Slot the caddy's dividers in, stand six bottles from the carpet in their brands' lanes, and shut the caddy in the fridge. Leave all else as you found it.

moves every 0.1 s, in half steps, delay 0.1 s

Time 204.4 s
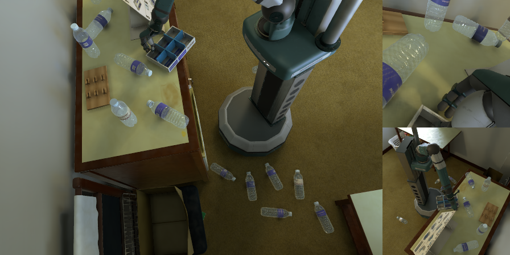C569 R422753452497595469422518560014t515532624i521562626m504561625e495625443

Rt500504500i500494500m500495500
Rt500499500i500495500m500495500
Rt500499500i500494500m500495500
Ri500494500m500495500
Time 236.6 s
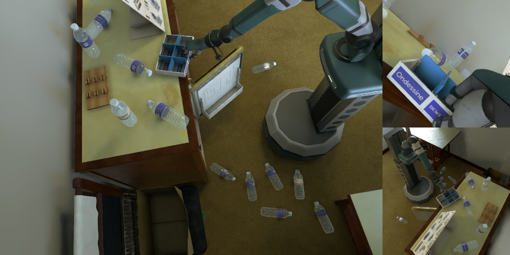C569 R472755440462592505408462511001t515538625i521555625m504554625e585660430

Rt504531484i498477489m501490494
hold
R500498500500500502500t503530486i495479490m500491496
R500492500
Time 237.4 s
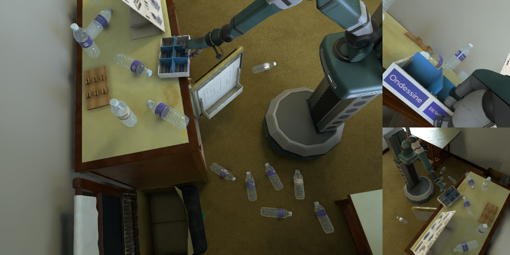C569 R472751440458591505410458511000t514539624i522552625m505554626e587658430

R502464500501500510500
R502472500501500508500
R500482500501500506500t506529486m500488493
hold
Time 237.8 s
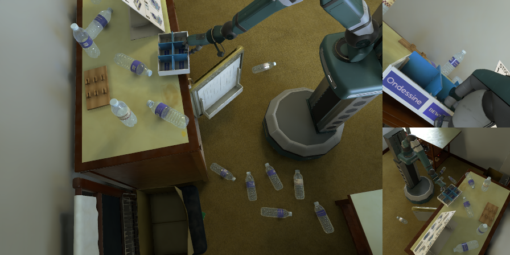C569 R472745440454588506412453511000t514539624i522552625m505555626e589656429

R500496500
hold
hold
R513498492500500504500
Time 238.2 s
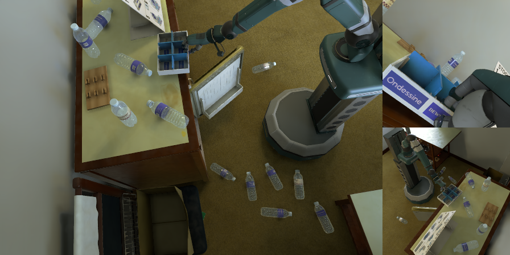C569 R472745440454588506412453511000t514539624i522552625m506555626e589656429

R526500485500498504500
R545502472500496502500
R560504463500496502500
R575506455498494504500t507529485m499487492
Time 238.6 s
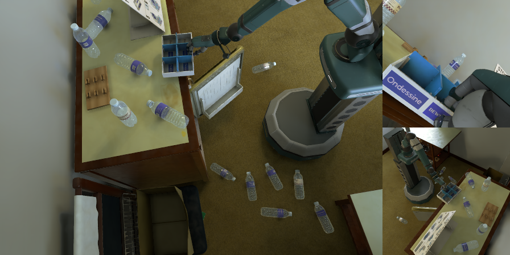C569 R481746435452588505413452508000t514539624i522552625m506555626e594651428

R585508450500492504500
R588512445500492502500
R586516443500490502500
R582520442500490502500m503490494
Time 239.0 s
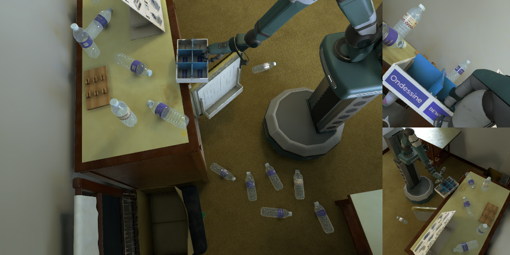C569 R499748424450587502413450503000t515539624i522552625m502553624e601645424

R579524440500488500500
R573532437500488500500
R565540434500486498500
R552550429500484496500
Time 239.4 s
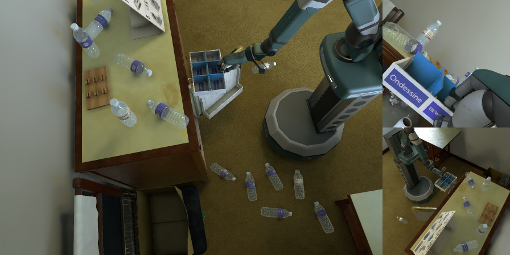C569 R515755411451587497413451495000t515539624i522552625m505554625e603644419

R542556429500484496500
R530556432502484496500
R519550441502486496500
R511536456500490496500
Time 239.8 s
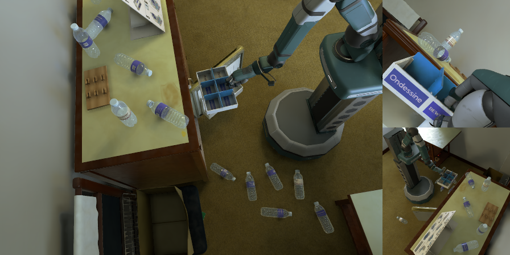C569 R522767397455589493412455484000t515539624i522552625m505554625e596649413

R506524469500494498500m500488494
R504510483500496500500
hold
hold
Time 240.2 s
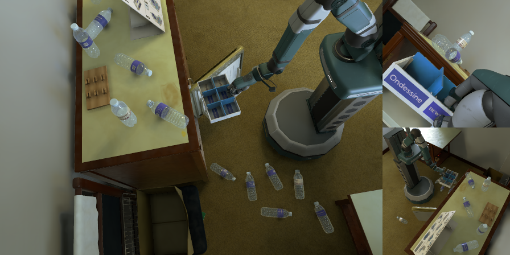C569 R523771393457590492412456481000t515539624i522552625m504553625e594652411

hold
hold
R500502500
R500508500e502508500
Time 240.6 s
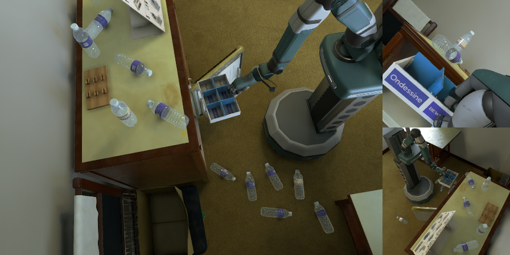C569 R523771393457590492412456481000t515539624i522552625m504553625e594652411

R500514502e504516502
R502518502e504520502
R502524500e500526500
R500532500e500534500
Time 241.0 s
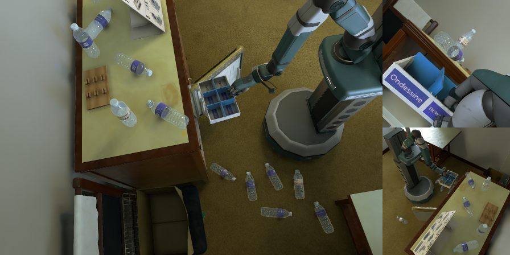C569 R523776393457590492412456481000t515539624i522552625m504553625e594656411

R500540500e500540500
R500544500e498544500
R500548500e494548499
R500550500e492548499
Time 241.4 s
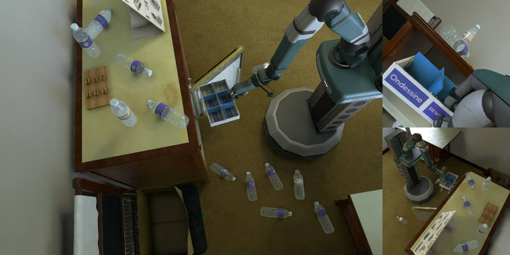C569 R523786393457590492412456481000t515539624i522552625m504553625e594666411

R500544500e498544500
R500540500e502542500
R502542502m501488492e500542500
R502542502e500542500
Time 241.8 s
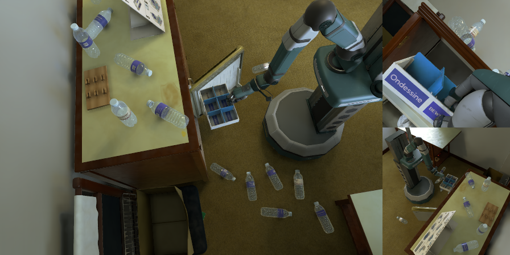C569 R523796393457590492412456481000t515539624i522552625m503553625e593677411

R500540500e500542500
R500540500e500542500
R500538500e502540500
R500540500e502540500
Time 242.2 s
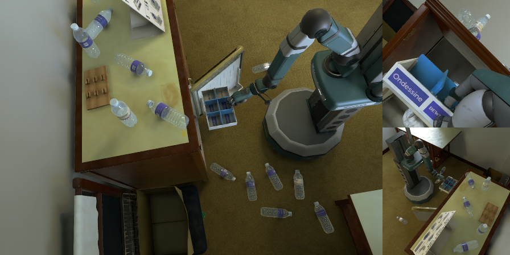C569 R523806393457590492412456481000t515539624i522552625m501552624e593686411

R500542500e500542500
R500540500e502542500
R500540500e502542500
R502542502e500544500
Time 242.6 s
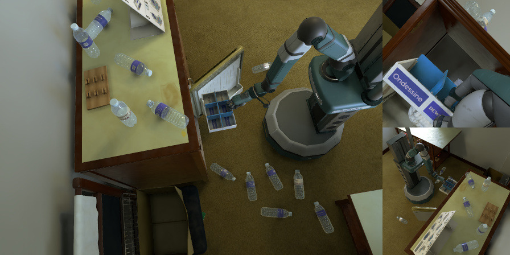C569 R523815393457590492412456481000t515539624i522552625m501552624e593695411

R502542502e500542500
R500538500e502540500
R500540500e500542500
R500544500e498544500
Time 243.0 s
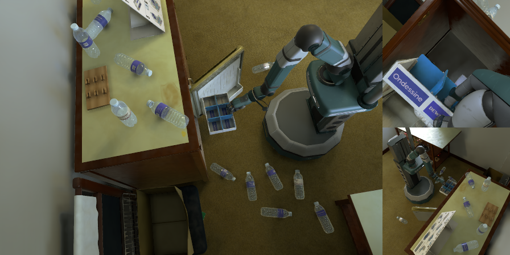C569 R523825393457590492412456481000t515539624i522552625m501552624e593705411

R500542500e500542500
R500540500e500542500
R500538502e502540502
R500540502e502540502
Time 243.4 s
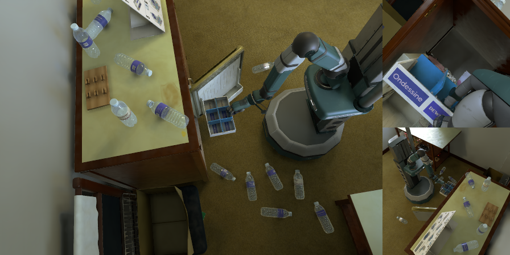C569 R523834393457590492412456481000t515539624i522552625m501552624e593714411

R502542500e500542500
R502542500t505530486i497479489m504488493e500542500
R500540500e500542500
R500540500e500540500
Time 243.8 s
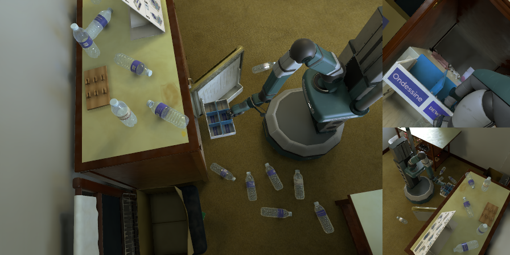C569 R523844393457590492412456481000t516539624i522552625m506553624e593724411

R500538500m499490495e502540500
R500540502e502540500
R500540502e500542500
R500540500t506530486i498480490m500488493e500540500
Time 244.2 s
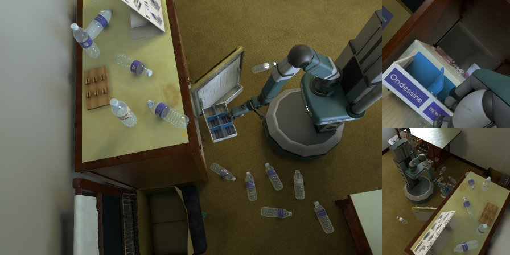C569 R523853393457590492412456481000t515539624i522551625m505553625e593733411

R500540500e500540500
R500542500e500542500
R500540500e502542500
R500538500i499481491m497489494e504540502
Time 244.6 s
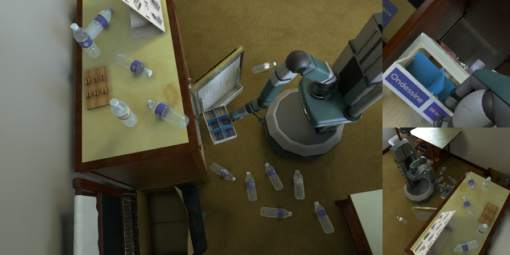C569 R523862393457590492412456481000t515538624i520552625m508553625e593743411

R502534500e506538501
R502530500e508532501
R500524500t507530485i498480490m500488492e506526501
R500518500e500520500
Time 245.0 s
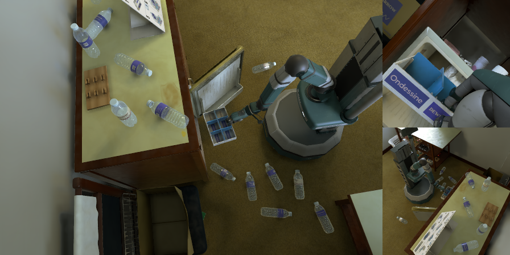C569 R523869393457590492412456481000t514539624i521552625m505553625e595750411

R500510500e498512500
hold
hold
hold
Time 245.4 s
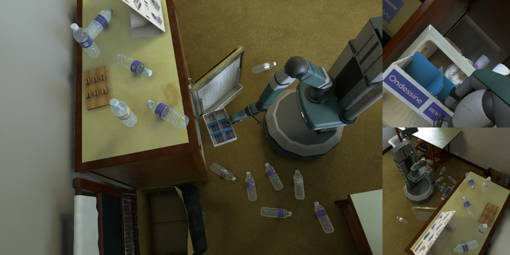C569 R523871393457590492412456481000t515539624i521552625m507554625e595751411

R500502500
R500506500t508530485m498488493e500508500
R502516500e502516500
R502526500e502526500
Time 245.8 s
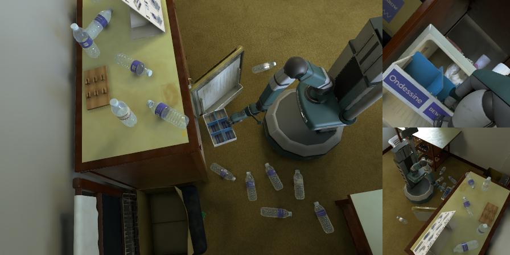C569 R523873393457590492412456481000t515539624i521552625m505554625e594753411

R500534500e500536500
R500542500e498542500
R500550502e494548499
R500550502e494548499
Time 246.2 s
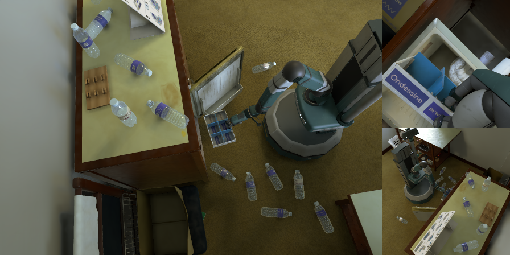C569 R523883393457590492412456481000t515539624i521552625m504553625e594763411

R500546500e496546498
R500540500e500542500
R500540500e502542500
R500544500e500544500
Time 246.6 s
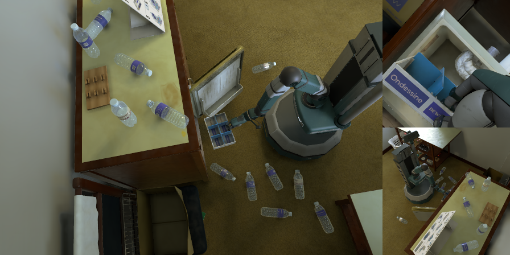C569 R523893393457590492412456481000t515539624i521552625m504553625e593773411

R500544500e500544500
R500542500e500544500
R500542500e500542500
R500542500e500544500
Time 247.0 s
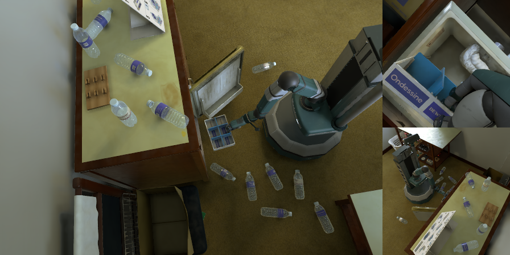C569 R523903393457590492412456481000t515539624i521552625m504553625e593783411

R500542500e500542500
R502542500e500542500
R502540500e502540500
R500538500e502540502
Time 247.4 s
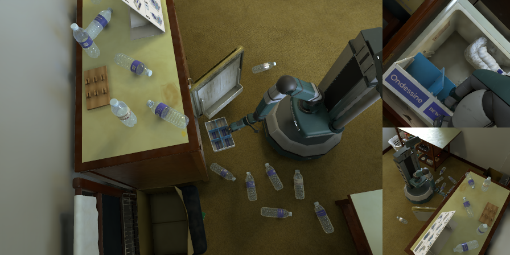C569 R523912393457590492412456481000t515539624i521552625m504553625e593792411

R500540500e500542500
R500540500e500542500
R500542500e500542500
R500540500e500542500
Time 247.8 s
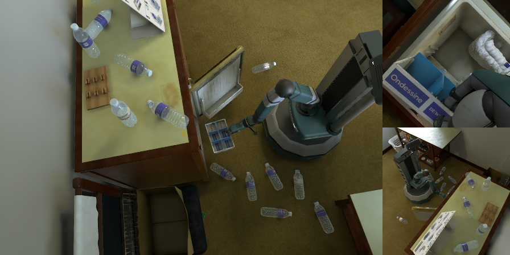C569 R523922393457590492412456481000t515539624i521552625m504553625e593802411

R500538500e502540500
R500534500e506536501
R500528502e510532503
R500518502e506522501
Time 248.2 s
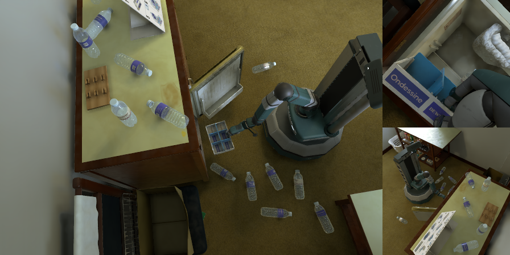C569 R523929393457590492412456481000t515539624i521552625m504553625e594810411

R500508500e500510500
hold
Rt509530485m501487492
hold
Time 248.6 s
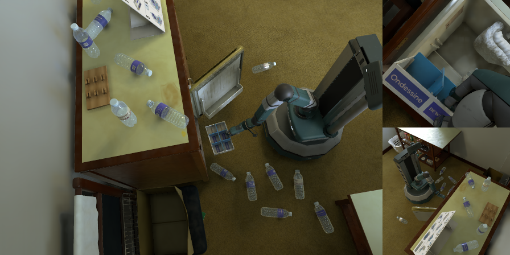C569 R523931393457590492412456481000t515539624i521552625m503553624e594811411

hold
R490502497
R475506493
R456512487500498500500t505530485m503491494
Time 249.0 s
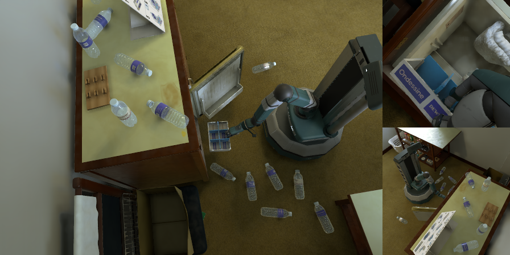C569 R520932392457590492412456481000t518538624i521553625m502550623e593812411

R437514481502498500500
R425520477502498500500
R417522476502498500500
R415520476502498500500
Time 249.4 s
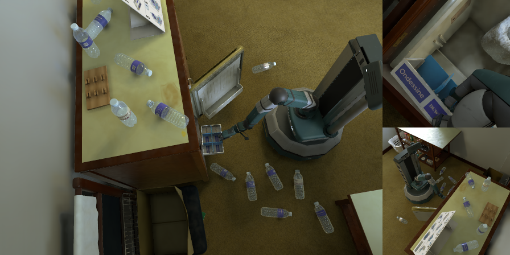C569 R504936387459591492412458479000t518538624i522553625m503551623e586820408

R417516478502498500500
R421514479t503530485i498478489m502491495
R423512481
R425512483
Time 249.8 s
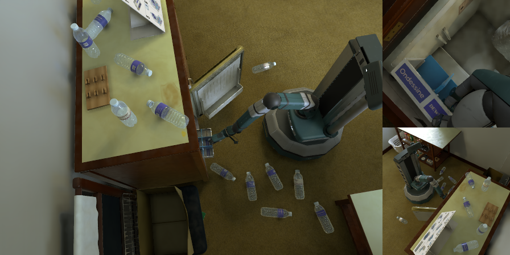C569 R487940382460591493411459478000t518539624i520553625m505551624e579829407

R427512482i499479490m500492495
R434512484
R442514487
R456516489
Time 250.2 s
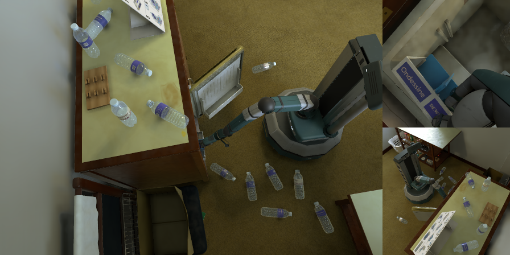C569 R472944379460591493411459478000t518539624i520553626m506551624e574840405

R469516492
R481516496t502530485
R490514499
R496510500
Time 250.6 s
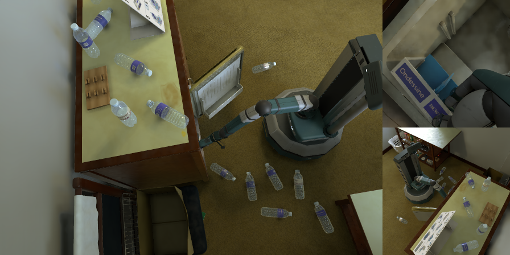C569 R468948378460591493411459478000t517539624i520553626m506551624e571846405

R498506500
hold
hold
R500502498500500500500t501523490i499484493m499494497
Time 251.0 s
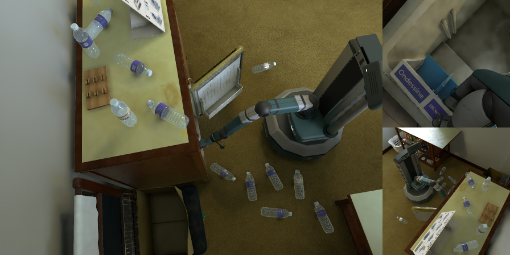C569 R467948378459591493412459478000t517539624i520553626m506551623e571847405

Rt500508497i500494498m500498499
R502502500500500500500t500499500i500501500m500501500
Rt501497500i501503500m501503500
Rt500495500i500504500m501505500
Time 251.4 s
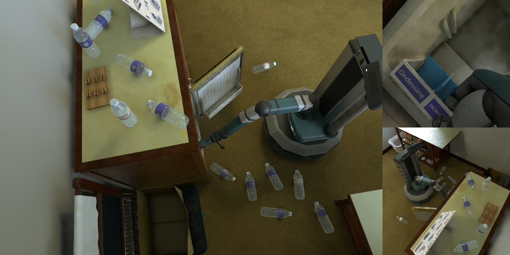C569 R467948378460591493411459478002t517537624i520556626m505554624e571847405

Rt499488500i500515500m500513500
Ri501513499m499513501
Rt498494500i501508499m499508501
Ri501500499m499502501
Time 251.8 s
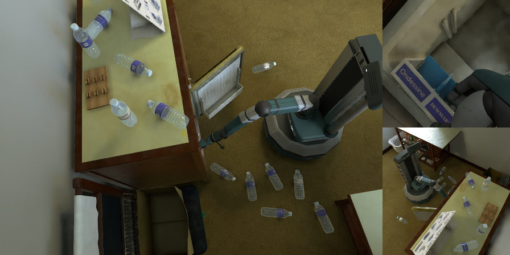C569 R467949378460591493411459478025t516527624i521568625m505566625e571847405

Ri500498500
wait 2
R500490500t500487500i500513500m500514500
R500480500t500475500i500525500m500523500
R508464501m500521500
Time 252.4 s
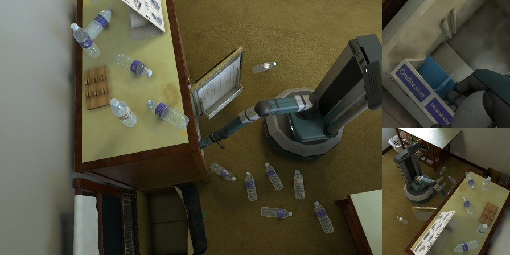C569 R468947378460591493412459478036t515522624i521573625m505572625e571845405

R523452503t500485500m500515500
R544452499504496502500
R563466490508492503500
R578490475511486505500i500501500
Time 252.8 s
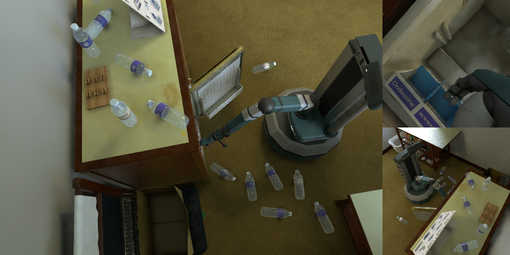C569 R474938378459591494413458475074t515502624i521591625m504592625e577834405

R584518458515480508500
R582542442519474508500
R574558431521472508500
R569568423521472508500
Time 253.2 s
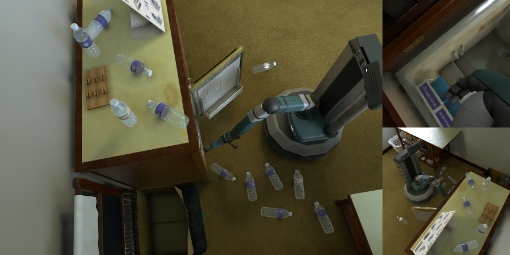C569 R492943368454589498420458457075t515502624i521592625m504592625e580833398

R565572422519472508500
R563572422519472508500
R561572420519472508500
R554566427517474508500
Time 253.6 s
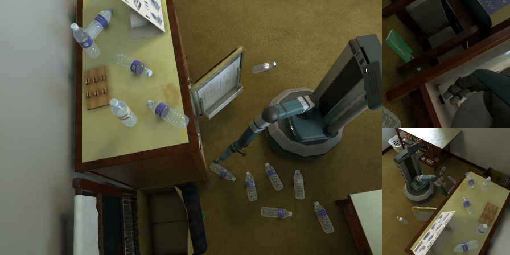C569 R505958352449586500435461435075t515502624i521592625m504592625e579843386

R547560436515476506500
R534542452509482505500
R524528467504488503500
R514514482502494502500
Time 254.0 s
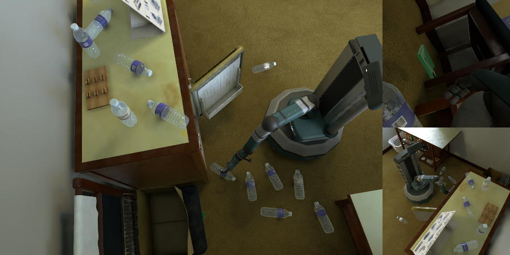C569 R514970340444583500448465422075t515502624i521592625m504592625e580851379

hold
hold
hold
R498506498
R496516498
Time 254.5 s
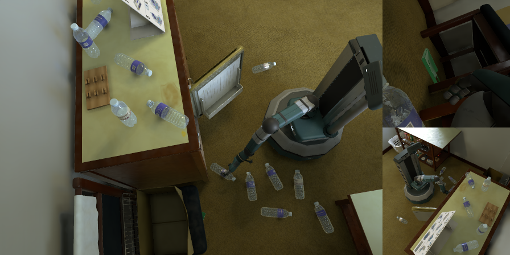C569 R515971339444583500449466421075t515502624i521592625m504592625e580852378

R492530501
R488540499498502500500
R484550500498502498500
R482554500
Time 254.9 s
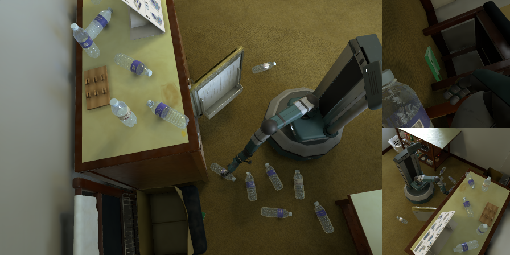C569 R513978338444583500448465422075t515502624i521592625m504592625e578860378

R482550500500502500500
R482546500498502500500
R482536500498502500500
R484528500500502500500
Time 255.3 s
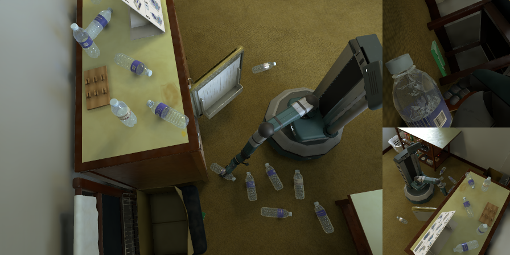C569 R509989339445583501447465423075t515502624i521592625m504592625e576871378

R488518499
R494512501
hold
hold
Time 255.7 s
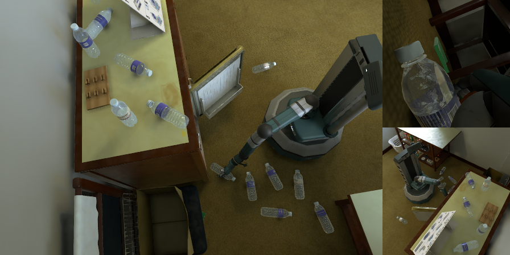C569 R506993339445583501446465423075t515502624i521592625m504592625e576875379

hold
Rt500506500i500494500m500495500
hold
Rt500506500m500495500
Rt500505500i500495500m500495500
Rt500505500i500495500m500495500
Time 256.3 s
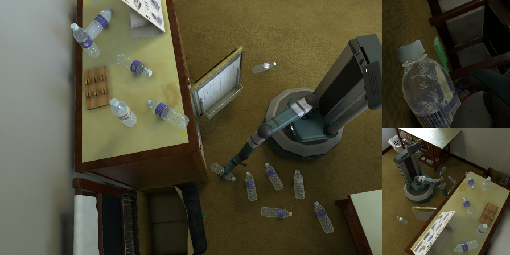C569 R506993339445583501446465423063t515508624i521585625m505586625e576875379

Rt500505500i500495500m500495500
Rt500505500m500498499
R500500500t501518498i500489499m500495499
Rt502530495i499482498m500491498
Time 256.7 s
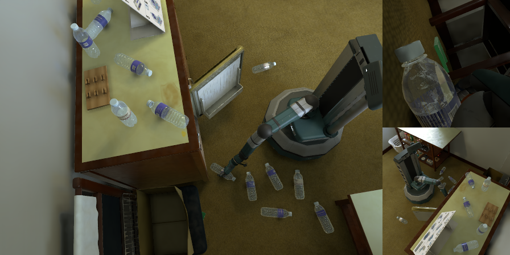C569 R506993339445583501446465423058t515510624i521583625m505585625e576875379

Rt502533493i499479497m500489498
Rt502534493i499477497m500487498
Ri500477496m500486498
Rm500487498
